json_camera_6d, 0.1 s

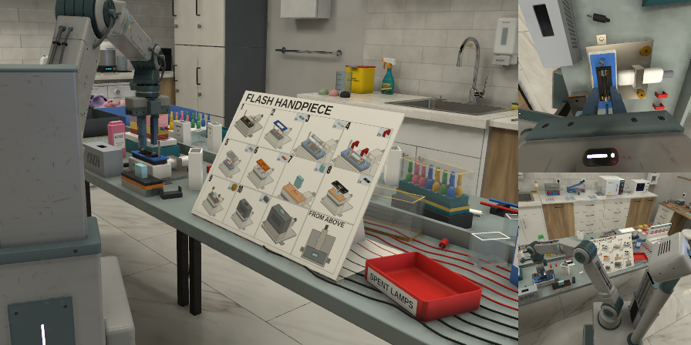R -302 -87 1424, -3 97 25, 76 -14 63, 21. Base. Camera 384, 2 -97 -25
{"arm": {"position": [-0.302, -0.087, 1.424], "rotation": [-0.649, -0.207, 0.732, 0.760, -0.141, 0.634], "gripper": 0.021}, "base": [0.000, 0.000, 0.000]}

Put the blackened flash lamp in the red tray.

{"arm": {"position": [-0.302, -0.086, 1.425], "rotation": [-0.650, -0.207, 0.731, 0.760, -0.141, 0.635], "gripper": 0.021}, "base": [0.000, 0.000, 0.000]}
